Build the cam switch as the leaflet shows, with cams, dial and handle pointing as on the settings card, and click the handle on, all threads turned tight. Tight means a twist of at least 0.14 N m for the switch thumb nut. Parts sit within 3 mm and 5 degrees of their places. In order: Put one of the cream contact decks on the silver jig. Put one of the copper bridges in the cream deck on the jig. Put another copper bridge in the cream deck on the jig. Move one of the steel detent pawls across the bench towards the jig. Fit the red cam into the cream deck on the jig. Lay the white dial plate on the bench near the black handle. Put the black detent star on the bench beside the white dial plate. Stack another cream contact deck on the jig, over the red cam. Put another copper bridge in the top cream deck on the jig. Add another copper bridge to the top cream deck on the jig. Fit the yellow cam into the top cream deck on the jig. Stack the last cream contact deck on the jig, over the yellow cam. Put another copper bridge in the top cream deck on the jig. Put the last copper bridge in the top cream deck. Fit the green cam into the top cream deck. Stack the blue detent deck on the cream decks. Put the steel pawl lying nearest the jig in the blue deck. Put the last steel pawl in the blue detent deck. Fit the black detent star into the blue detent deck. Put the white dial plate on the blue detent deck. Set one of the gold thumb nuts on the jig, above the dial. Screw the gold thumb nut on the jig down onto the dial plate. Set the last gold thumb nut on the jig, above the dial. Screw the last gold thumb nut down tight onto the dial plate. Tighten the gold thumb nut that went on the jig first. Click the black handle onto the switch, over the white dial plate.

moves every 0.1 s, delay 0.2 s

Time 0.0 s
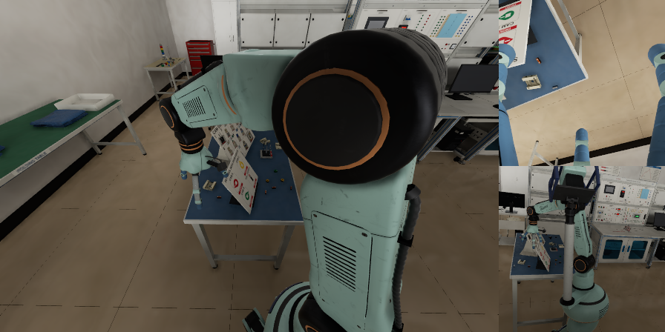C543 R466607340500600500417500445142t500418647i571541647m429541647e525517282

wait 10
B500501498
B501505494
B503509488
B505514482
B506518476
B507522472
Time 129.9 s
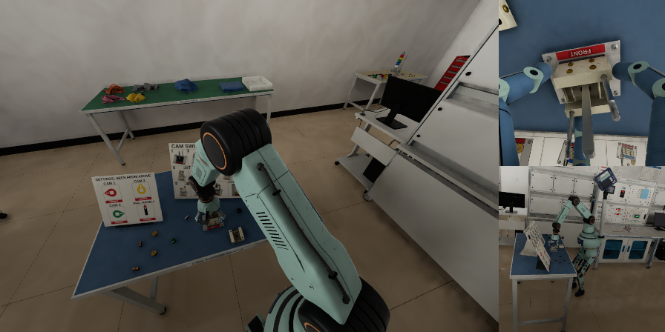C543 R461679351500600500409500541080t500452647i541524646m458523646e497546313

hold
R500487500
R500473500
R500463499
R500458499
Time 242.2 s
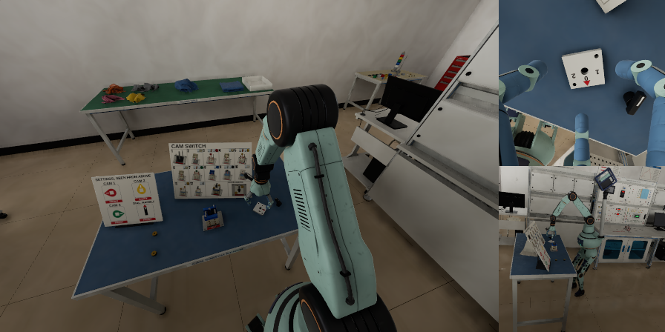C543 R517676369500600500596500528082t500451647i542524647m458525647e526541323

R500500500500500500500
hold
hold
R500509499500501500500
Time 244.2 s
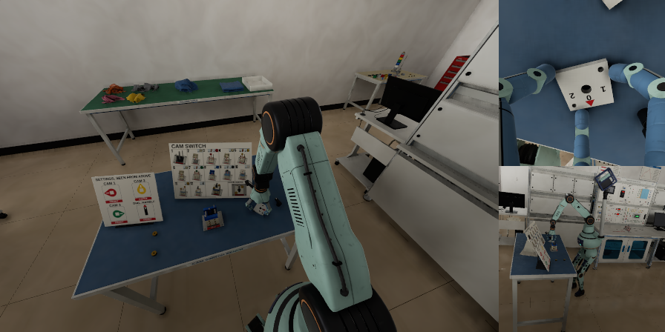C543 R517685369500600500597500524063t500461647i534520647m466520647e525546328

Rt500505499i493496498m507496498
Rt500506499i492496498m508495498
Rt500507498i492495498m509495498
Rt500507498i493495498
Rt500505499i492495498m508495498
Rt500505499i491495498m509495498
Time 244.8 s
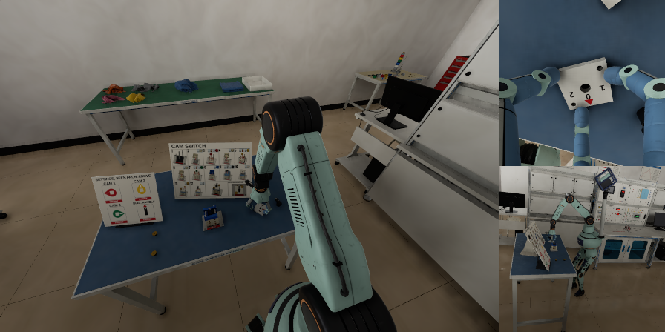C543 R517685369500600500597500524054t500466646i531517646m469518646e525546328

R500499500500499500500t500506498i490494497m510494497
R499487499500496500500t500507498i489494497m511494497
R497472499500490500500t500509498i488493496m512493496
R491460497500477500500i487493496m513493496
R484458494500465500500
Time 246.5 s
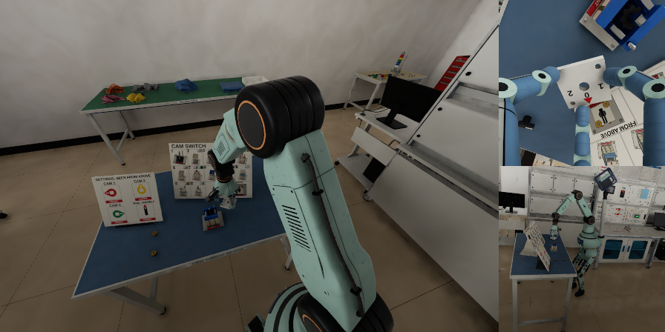C543 R474656356500600500439500579053t500465646i529517646m471518646e512532306

R465502489500470500500
R475502493499481500500
R487502496499491501500
R496501499500497501500
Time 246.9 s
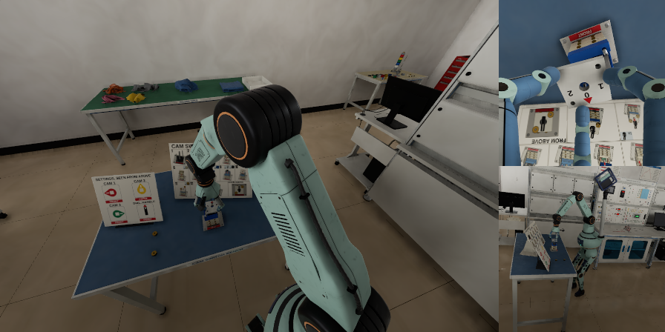C543 R462656352501600500414501550053t500465646i529517646m471518646e505535305

hold
hold
hold
R500500501500501500500
R499501501500502500500
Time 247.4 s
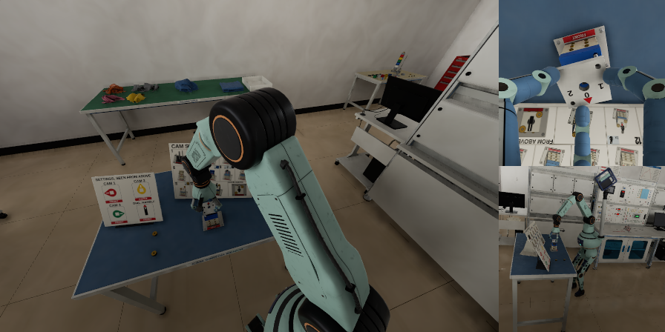C543 R460657352500600500412500548053t500465646i529517646m471518646e505535305

R499503501
R499504500
R500505500
R500505500
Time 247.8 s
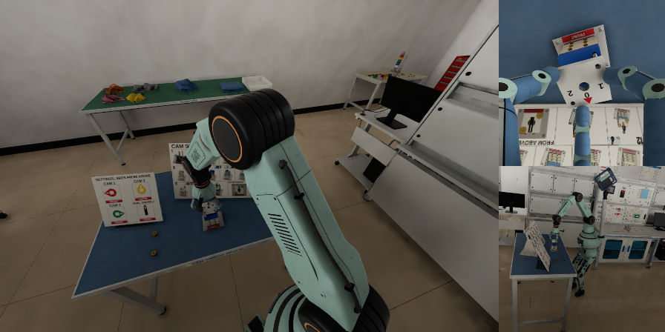C543 R460658352500600500413500550053t500465646i529517646m471518646e504536305

R500505500
R500505500
R500505500
R500504500
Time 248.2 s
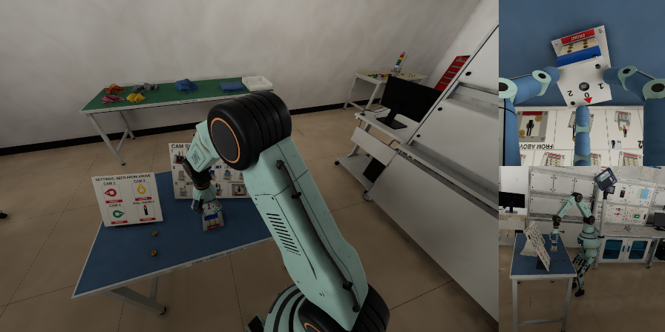C543 R460660352500600500413500550053t500465646i529517646m471518646e503537306

R500502500
R500501500
hold
hold
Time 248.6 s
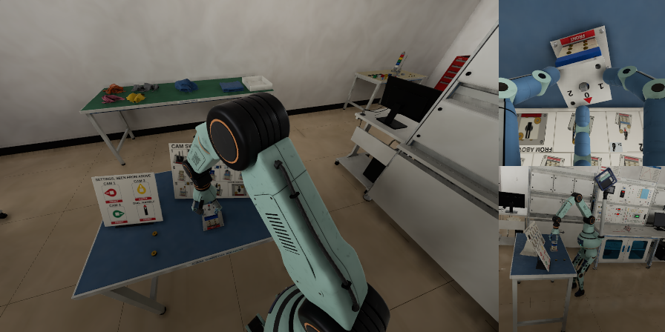C543 R460661352500600500413500550053t500465646i529517646m471518646e503537307

R500505500
R500509500
R500508500
R500505500
hold
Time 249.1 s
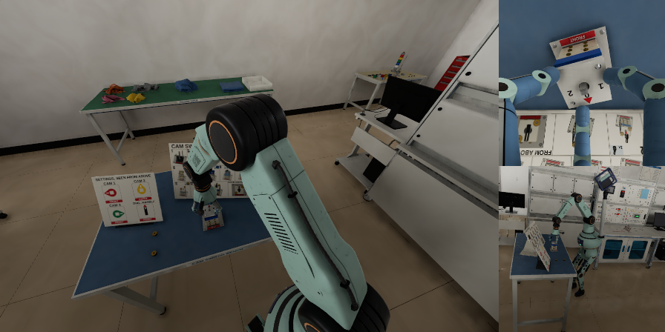C543 R460664352500600500413500550053t500465646i529517646m471518646e502539308

R500502500
Rt500506498i493495498m507495498
Rt500498500i502500500m498500500
Rt500492500i509504500m492504500
Rt500491500i510505500m490504500
Rt500490501i510505501m492504501
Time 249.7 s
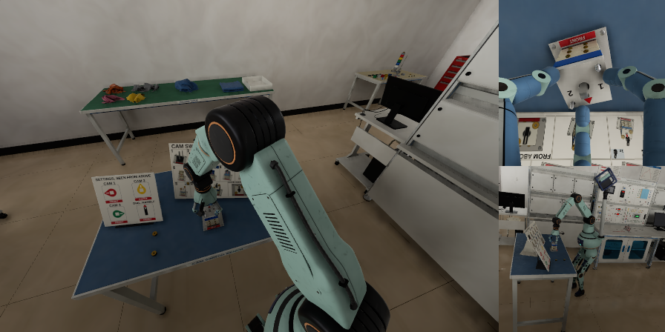C543 R460665352500600500413500550053t500464646i529518646m471518646e502539308

Rt500492501i504502501
Ri501500500
Rt500500499
Rt500503500
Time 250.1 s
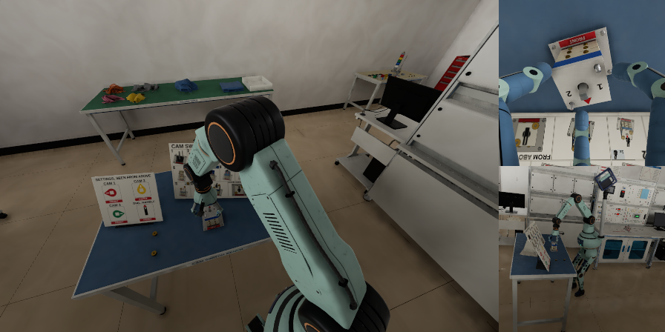C543 R460665352500600500413500550073t500455647i538522646m461522647e502539308

hold
Rt500502500
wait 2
R500486499
R495474498t500506500i495497500m505497500
R473480493500501500500t500512500i490494500m511494500
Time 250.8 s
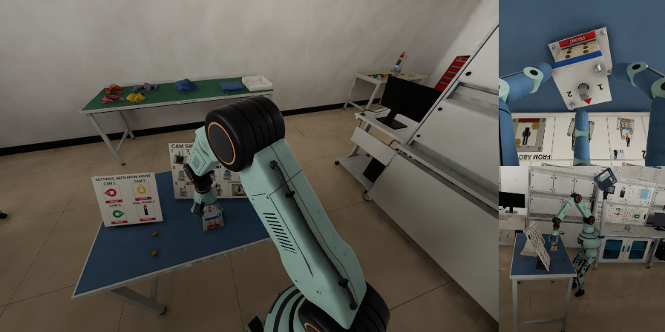C543 R460662352500600500413500550072t500456647i538522646m461522647e503538307

R450493487500503500500t500512500i490494500
R438500484500504500500t500512500i490494500m511494500
R437502484500504500500t500512500i490494500m511494500
R439503484500504501500t500501500i498499500m502499499
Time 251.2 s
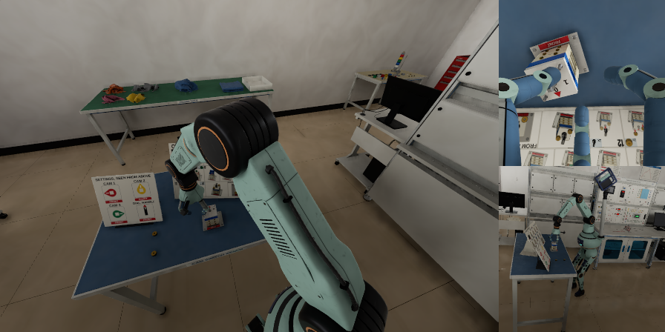C543 R439657346501600500415500553046t500470647i527515647m473516647e495541304

R438506483500505501500t500505498i493497498m507496497
R439511484500505501500t500501500i498499500m502499500
R441519484500505501500t500506499i495497499m506497499
R449530487500504501500t500507499i493496498m508495498
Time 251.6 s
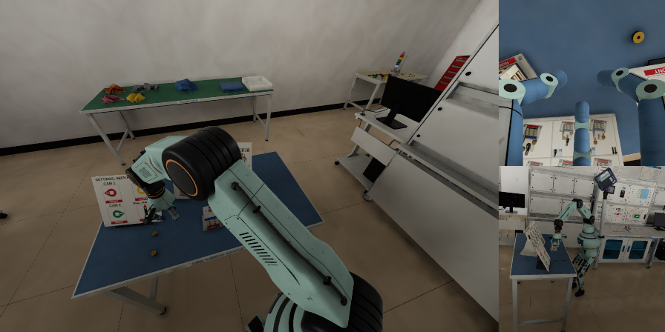C543 R411661339501600500420501559033t500476646i521512646m479512646e480555302

R460539490500503501500t500499500i500500501m500499500
R476540494500502501500t500502499i496498499m503498499
R491533498t500497502i503502502m497502502
R498518501t500503500i498499499m502499500
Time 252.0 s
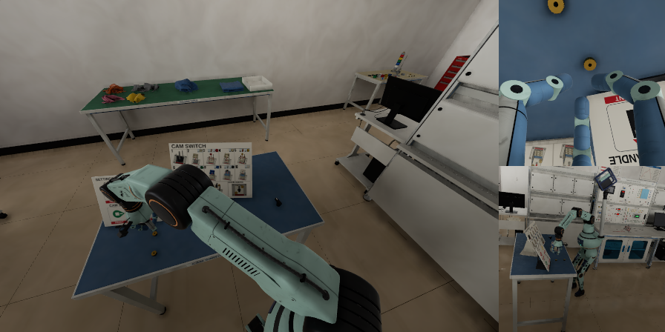C543 R398675335501600500422501563027t500478646i519511646m482510645e468575300

R500506501t500505499i494497498m506497498
Rt500500501i500500501m499501501
Rt500498501
R500501500i504502502
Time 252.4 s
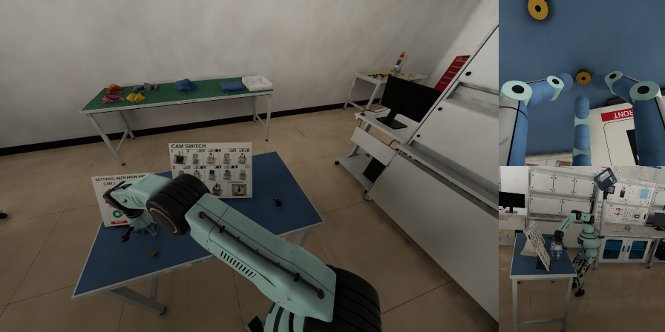C543 R397679335500600500422500563021t500480646i516509645m484509645e467578301

R500507501
R499512502500501500500
R499514502
R499513501
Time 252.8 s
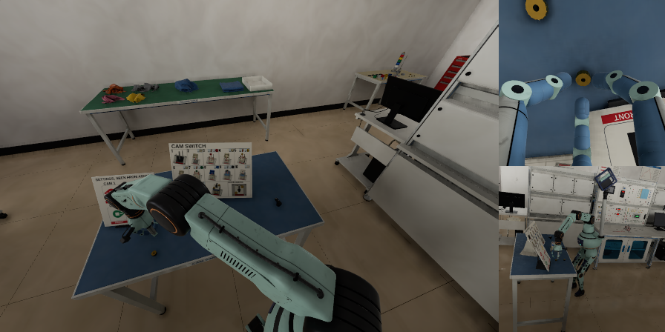C543 R396683336500600500423500563028t500478647i519511647m481511647e466581301

R500510500
R500506500
hold
R500501500
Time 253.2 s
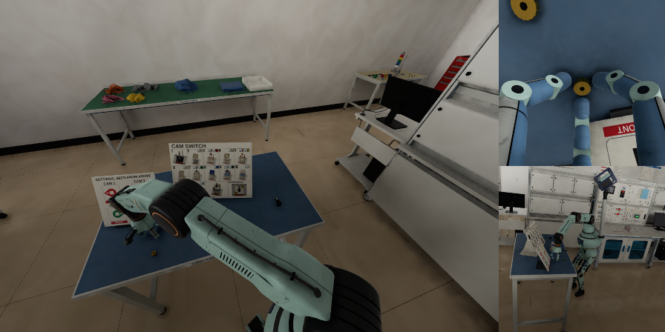C543 R396687336500600500423500563028t500478647i519511647m481511647e466584302

Rt500506500i495497500m504497500
hold
Rm505497500
Rt500506500i495497500m505497500
Rt500505500i495497500m505497500
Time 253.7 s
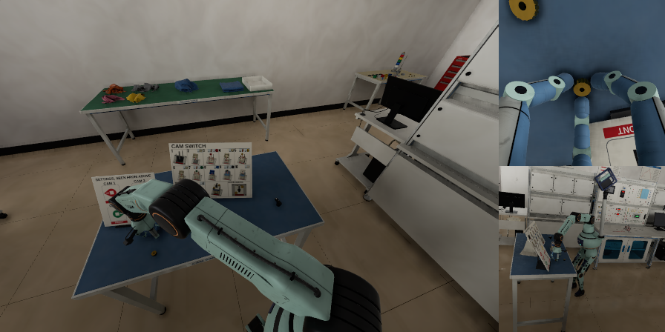C543 R396687336500600500423500563018t500484647i515508647m485509647e466584302

Rt500501499i499499499m501499499
Rt500503498i495497497m505497497
Rt500507496i491495494m510495494
Ri491495495m509495495
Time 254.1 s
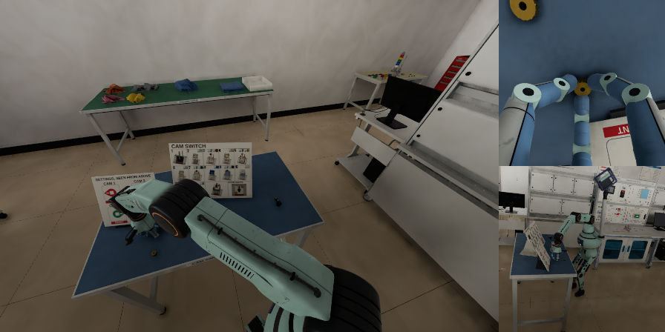C543 R396687336500600500423500563015t500485647i514508647m486508647e466584302

hold
Rt500506497m508496496
hold
hold
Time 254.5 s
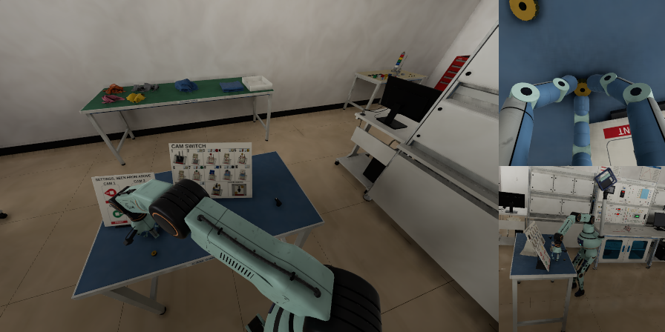C543 R396687336500600500423500563014t500486646i513507646m487507646e466584302

R500485500500499500500
R501469500500497500500
R508454501500493500500
R518448503500488500500
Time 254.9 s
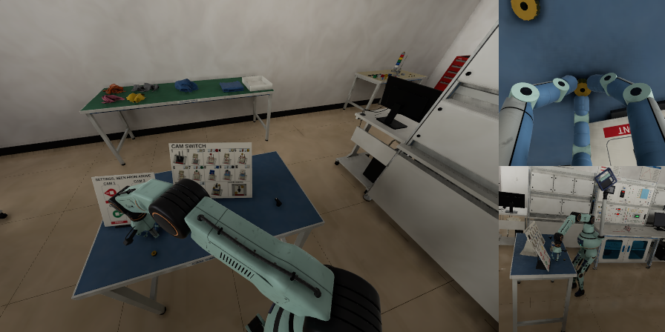C543 R396682336500600500422500562014t500486646i513507646m487507646e467579301

R533453506500485500500
R546462508500483500500
R555476509500481499500
R560487510500480499500
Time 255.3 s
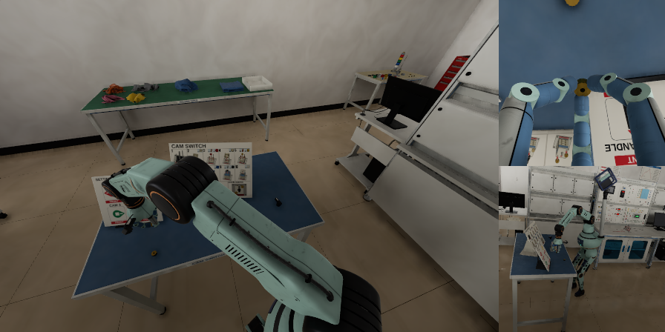C543 R407662338499600501412499547014t500486646i513507646m487507646e478557301

R563495511500480499500
R561499511500481499500
R561501510499483499500
R558503510499485499500
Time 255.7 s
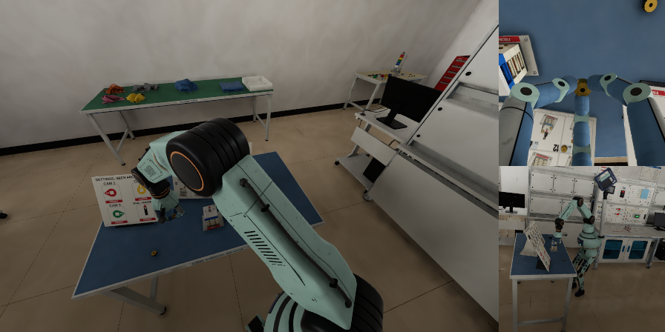C543 R436657342499600501401499516014t500486646i513507646m487507646e493541301

R543508507500489499500
R527512504500494499500
R512508502
R504503501500499499500
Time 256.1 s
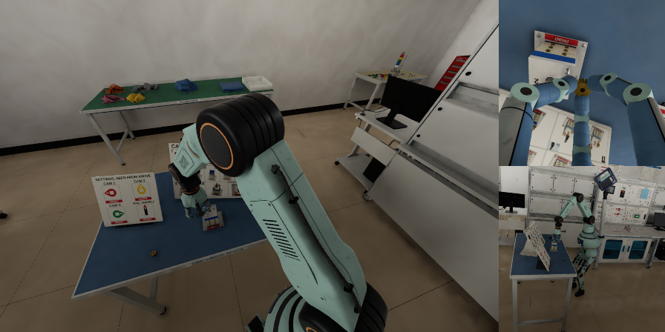C543 R454659345499600500400499499014t500486646i513507646m487507646e501536303

hold
Rm508497497
hold
hold
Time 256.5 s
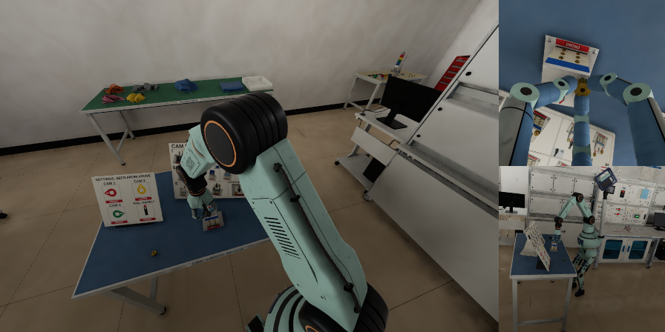C543 R456661346500600500400500498014t500486646i513507646m487507646e502536304

R500501500
R500502500
R500503500
R500504500
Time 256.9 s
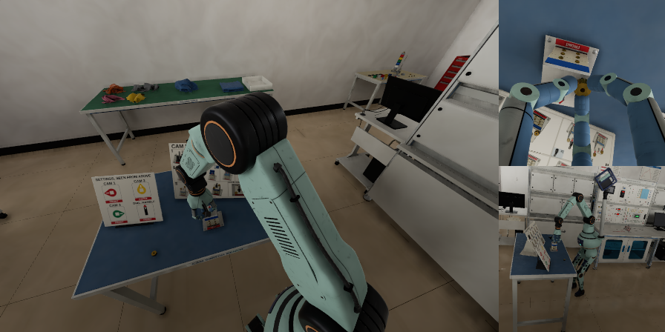C543 R456661346500600500400500498014t500486646i513507646m487507647e501536304

R500504500
R500503500
R500502500
R500502499
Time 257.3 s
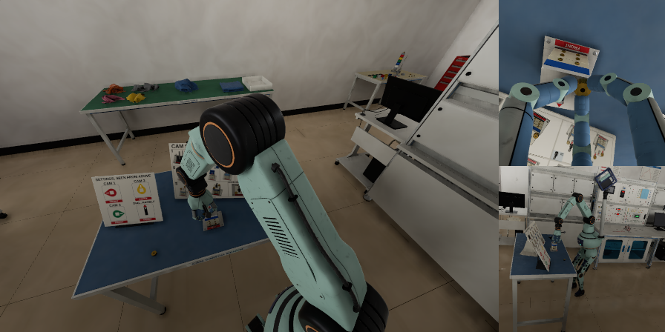C543 R456663346500600500400500498014t500486646i513507646m487507647e501537304

hold
R500501500
hold
Rt500505498i493496497m508498496
Rm509497496
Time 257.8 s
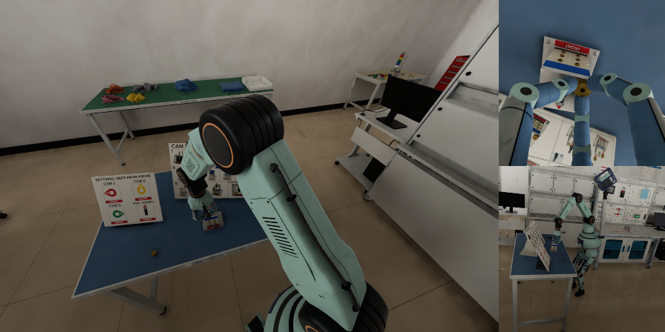C543 R456663346500600500400500498015t500485646i514508646m486508647e501538305

Rt500504498i494496497m506498497
Rt500501499i498499499m502499499
Rt500499500i501501500m499500500
Rt500497500i502501500m497501500
Ri502501500
Rm499501500
R500499500m499501500
R500495500
R500492500500497500500t500503500i497498500m504498500
R499494500501478500500t500503499i496498498m505498498
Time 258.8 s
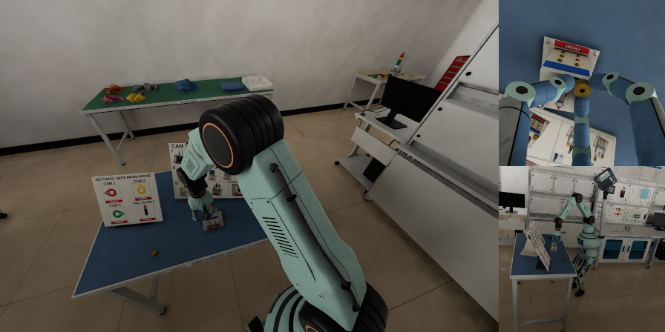C543 R456663346500600500400500498020t500482646i516509647m484509647e501537304

R499497500501457500500t500503500i497498500m504498500
R500499500500448499500t500502499i497498498m503498498
R500500500500446499500t500501501i500500501m500500501
R500501500500445500500t500502500i497499499m503498499
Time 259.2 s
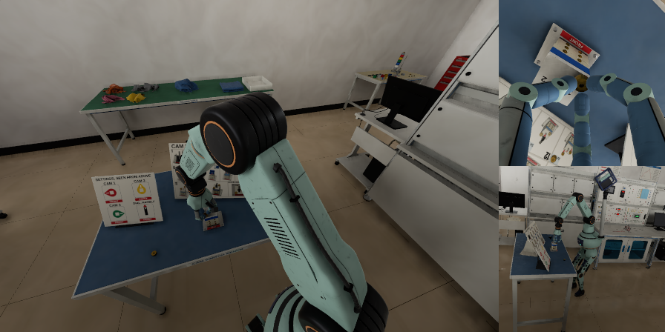C543 R456661346500600500421500439011t500486646i512507645m488507646e501536304

R500501500500445500500t500498501i502501501m498501501
R500500500500445500500t500500501i500500501m499501501
R500500500501446500500t500498500i502501501m497502501
R500501500501445500500t500499500
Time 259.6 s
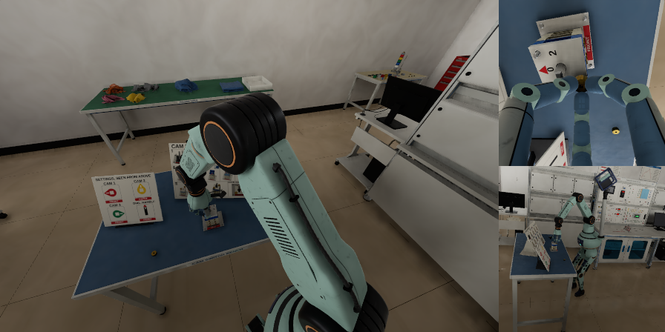C543 R456661346500600500481500402012t500485647i512507646m488507646e501537304

R500503500500449499500t500506500i496498500m504498500
R500502500500469499500t500505500
R500501500500489500500t500501500i498499500
Rt500502498i497497498m504498498
